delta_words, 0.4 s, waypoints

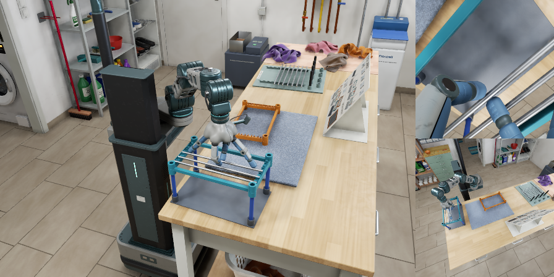R 17 755 1023, 0 100 0, -43 0 -90, 8, tips 0 -11 157, 117 0 144, 0 16 157, -117 0 145. Base. Camera 1812, -2 55 84, 100 4 0

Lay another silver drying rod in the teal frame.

R left 1 up 23 near 1 tipaway 0 open 9t500492501i506500495m500502500r494500495 B500500500
